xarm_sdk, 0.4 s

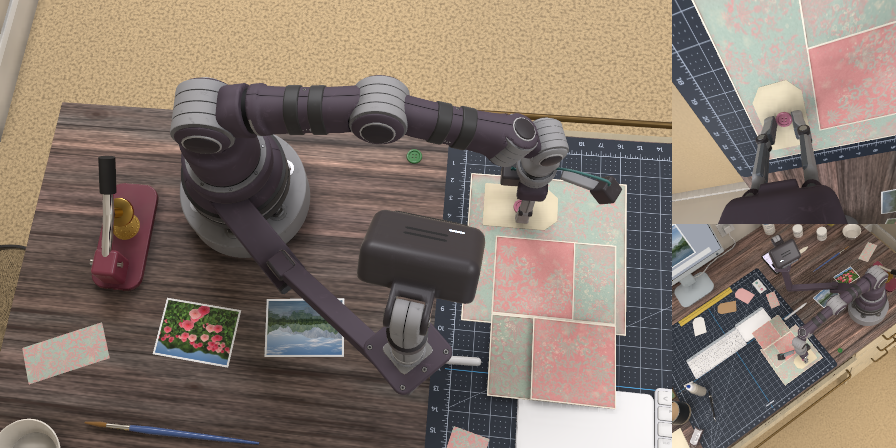R 272 -248 21, 0 0 -100, -71 -70 0, 21. Camera -83 -444 1035, 14 31 -94, 78 -62 -9
arm.set_servo_cartesian([271.8, -248.0, 21.4, -180.0, -0.2, -45.2])
arm.set_gripper_position(192)

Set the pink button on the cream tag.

arm.set_servo_cartesian([271.8, -247.9, 21.4, -180.0, -0.2, -45.2])
arm.set_gripper_position(332)
